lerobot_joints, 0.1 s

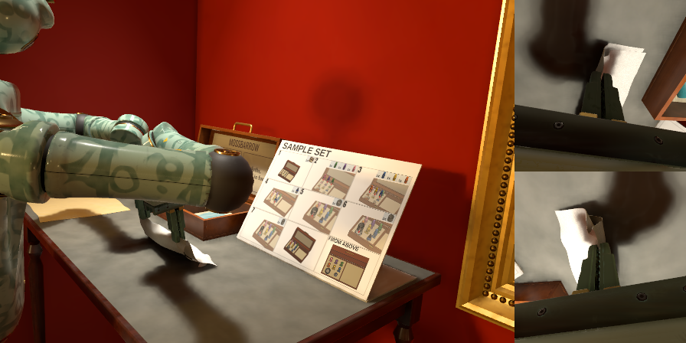R joints 96 26 -86 116 -143 113 -42, 458 -59 875, 17 2 -98, -98 -9 -17, 2. L joints 95 37 -84 124 -144 115 143, 448 124 877, 18 1 -98, 98 9 18, 2. Torso joints 225. Base. Camera 86 -869 1200, 57 80 -19, 82 -57 5
{"right_j1.pos": 95.8, "right_j2.pos": 25.7, "right_j3.pos": -86.2, "right_j4.pos": 116.3, "right_j5.pos": -142.7, "right_j6.pos": 112.8, "right_j7.pos": -42.3, "right_grip.pos": 2, "left_j1.pos": 94.5, "left_j2.pos": 37.2, "left_j3.pos": -84.5, "left_j4.pos": 124.5, "left_j5.pos": -144.1, "left_j6.pos": 115.3, "left_j7.pos": 143.1, "left_grip.pos": 2, "t1.pos": 224.5, "forward.pos": 0.0, "left.pos": 0.0, "turn_left.pos": 0.0}

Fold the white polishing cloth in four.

{"right_j1.pos": 94.3, "right_j2.pos": 26.3, "right_j3.pos": -87.3, "right_j4.pos": 120.0, "right_j5.pos": -144.5, "right_j6.pos": 112.8, "right_j7.pos": -39.1, "right_grip.pos": 0, "left_j1.pos": 92.7, "left_j2.pos": 37.5, "left_j3.pos": -85.4, "left_j4.pos": 127.9, "left_j5.pos": -146.1, "left_j6.pos": 115.5, "left_j7.pos": 146.1, "left_grip.pos": 0, "t1.pos": 224.5, "forward.pos": 0.0, "left.pos": -0.1, "turn_left.pos": 0.0}
